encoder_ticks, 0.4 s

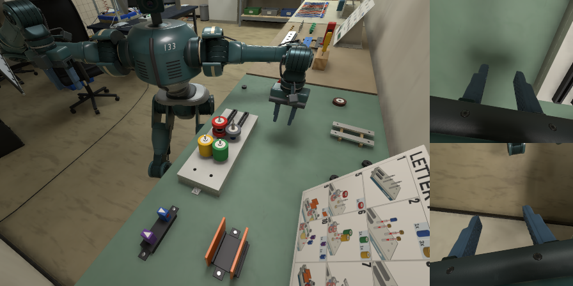R joints 118 68 -78 127 -57 112 -114, 289 -265 242, 0 1 -100, -1 100 1, 62. L joints 117 103 -100 119 -87 107 -5, 285 473 117, 0 -1 -100, -36 -93 1, 39. Torso joints 286. Base. Camera 844 310 542, -71 -10 -70, -10 99 -5
3387,2827,1159,3494,1401,3322,751,62,3375,3223,915,3398,1060,3270,1993,39,286,0,0,2048

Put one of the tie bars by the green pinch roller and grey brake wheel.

3390,2825,1160,3492,1404,3325,752,62,3354,3257,918,3202,977,3251,2120,39,284,0,0,2048
